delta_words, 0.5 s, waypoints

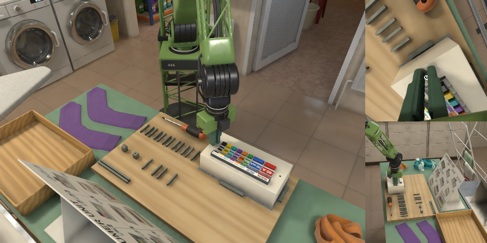R 85 628 606, 0 100 0, 84 0 55, 7. Base. Camera 720, -2 66 75, 100 3 0

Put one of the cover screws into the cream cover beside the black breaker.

R right 4 down 1 away 1 cw 45 close 7 B500500500
